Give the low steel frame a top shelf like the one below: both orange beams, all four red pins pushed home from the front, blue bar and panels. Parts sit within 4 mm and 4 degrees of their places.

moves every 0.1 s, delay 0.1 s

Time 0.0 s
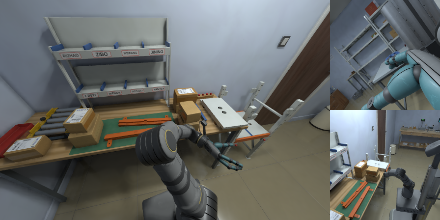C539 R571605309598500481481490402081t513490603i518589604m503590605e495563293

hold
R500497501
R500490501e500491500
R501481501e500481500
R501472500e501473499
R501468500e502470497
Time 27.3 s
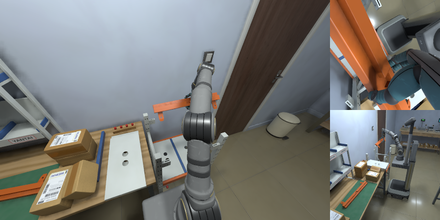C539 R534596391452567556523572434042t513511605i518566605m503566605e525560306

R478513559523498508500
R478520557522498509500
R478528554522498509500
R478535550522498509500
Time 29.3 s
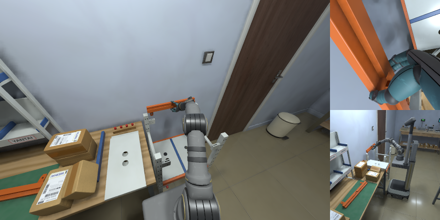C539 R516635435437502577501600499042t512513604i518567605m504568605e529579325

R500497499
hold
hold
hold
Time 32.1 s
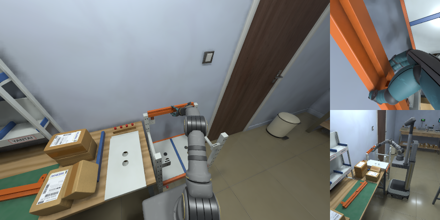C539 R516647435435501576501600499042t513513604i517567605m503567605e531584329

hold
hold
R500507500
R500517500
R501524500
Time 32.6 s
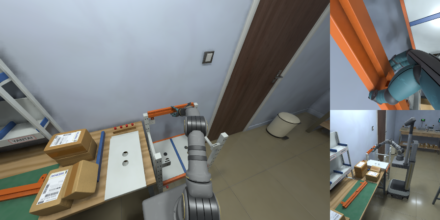C539 R516648435435501576501600500042t513512604i517567605m503567605e532585329

R501523499
R501518499
R501513499e498508504
R500507500
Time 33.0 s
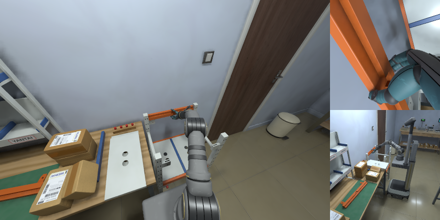C539 R516657435435501576501600499042t513513604i517567605m503567605e533590331

hold
hold
R500499499
hold
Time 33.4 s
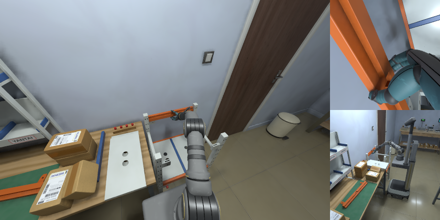C539 R516659435435501576501600500042t513512604i517567605m503567605e532591332

R500500499t500519497i500486498m500490498
Rt500507499i500495499m500497499
Rt500499500i500501500m500501500
Rt500499500
Rt500499500i500502500m500502500
Rt500498500i500502500m500502500
Rt500494500i500506500m500506500
Rt500491500i500507500m500507500
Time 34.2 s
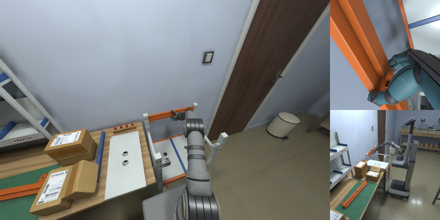C539 R516659435435501576501600500048t513509605i518570605m503570605e532591332

Rt500494500i500505500m500505500
Ri500502500m500502500
hold
Rt500501500
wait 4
R500500501
hold
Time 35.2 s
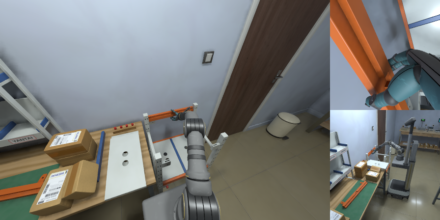C539 R516659435435501576501600500060t513503605i518576605m503576605e532591332

hold
hold
R509499489t500497500i500503500m500503500
R517497479501498499500t500491500i500509500m500509500
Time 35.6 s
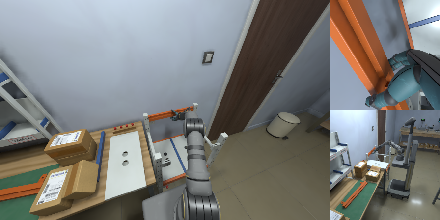C539 R516659435435501576501600500060t513503605i518576605m503576605e532591332

R521491470503493496500t500487499i500510500m500513500
R518485469506488492500i500509499
R512481471508484490500i500505499
R509479473509482489500
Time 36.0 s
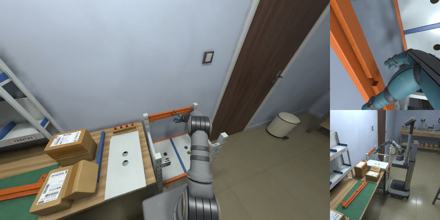C539 R522656426429502570507600504081t513491604i518588605m503588606e535584328

R507479475509481490500
R506479476510480491500
R506480477510480492500
R506481478511480492500
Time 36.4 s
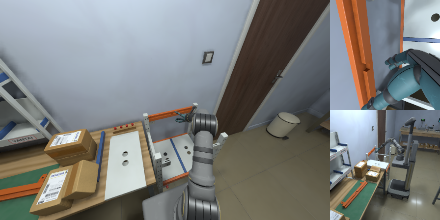C539 R524649416416504554516597518081t513490603i518589604m503589605e537578324

R505481479511480492500
R505482480511480493500
R505483480511480493500
R506484480512480494500
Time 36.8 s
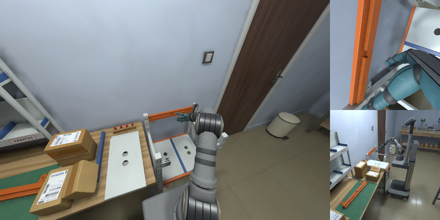C539 R525643409406507533519592534081t513490603i518589604m503589605e540574320

R506484481512480494500
R505485481512480494500
R505485482512481494500
R505486482513481494500
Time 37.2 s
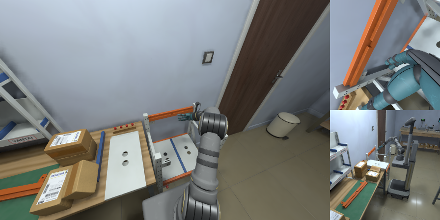C539 R527638401401511512516585551081t513490603i518589604m503589605e542572318

R506487483513481494500
R506488483513480494500
R505489483513481494500
R505489483513481494500
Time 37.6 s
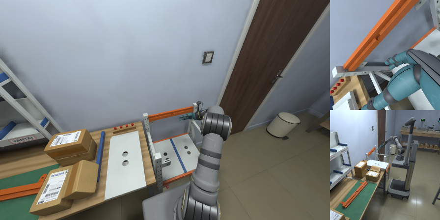C539 R529634394402518492508575566081t513490603i518589604m503589605e543571316

R505490483513481494500
R505490484512481494500
R506492485513481494500
R505492486513481494500
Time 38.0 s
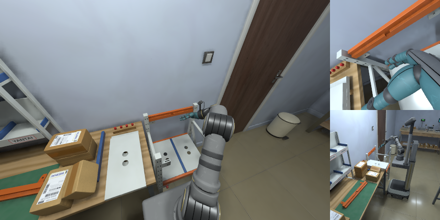C539 R531631388408528474497563577081t513490603i518589604m503589605e545570315

R505493486513481494500
R504493486513481494500
R505494486513481494500
R505494486513481494500
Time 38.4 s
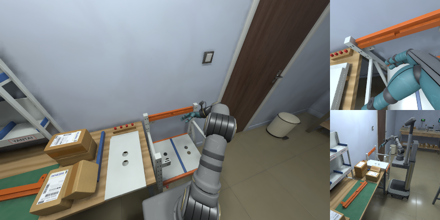C539 R533629383418540460483551584081t513490603i518589604m503589605e545569314

R505495487513482494500
R504495487513482494500
R504496488513482494500
R504496489513481494500
